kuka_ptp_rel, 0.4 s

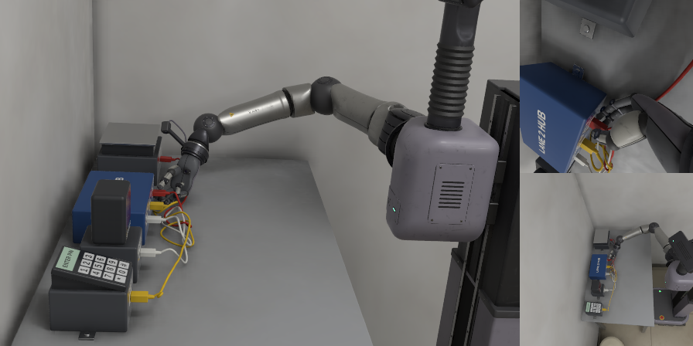R joints 102 67 62 86 142 44 -73, 579 -220 39, 48 87 -7, 3 -10 -99, 12, tips 13 25 104, 22 50 105, 5 49 105, -9 36 46. Torso joints 698. Base. Camera 495 1254 649, -8 -93 -35, -100 6 6

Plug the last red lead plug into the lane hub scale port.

PTP_REL {A1 10.59, A2 1.53, A3 -6.77, A4 5.93, A5 -18.27, A6 2.65, A7 12.54}
GRIP(22.1)
SET_thumb({thumb_x -0.2, thumb_y 2.8, thumb_z -0.1})
SET_index({index_x -1.5, index_y 0.7, index_z 0.4})
SET_middle({middle_x 0.0, middle_y 5.4, middle_z -0.5})
SET_ring({ring_x 0.7, ring_y -1.9, ring_z 7.1})
